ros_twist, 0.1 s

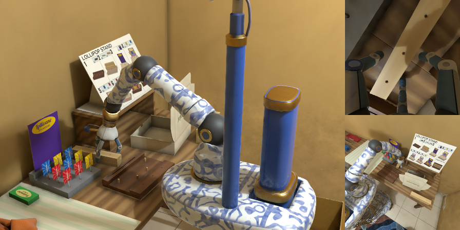R 647 -122 31, 19 10 -98, 12 -99 -8, 84, tips 0 -54 147, 41 24 146, -41 24 147. Base. Camera -425 1270 1038, 42 -80 -43, -89 -46 0

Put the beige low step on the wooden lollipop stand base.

twist: {linear: {x: 0.000, y: 0.000, z: 0.000}, angular: {x: 0.00, y: 0.00, z: 0.00}}
gripper: {position: 0.082}
thumb: {thumb_x: 0.000, thumb_y: 0.017, thumb_z: -0.002}
index: {index_x: 0.000, index_y: 0.000, index_z: 0.000}
middle: {middle_x: 0.000, middle_y: 0.000, middle_z: 0.000}
cmd_vel: {linear: {x: 0.000, y: 0.000}, angular: {z: 0.00}}
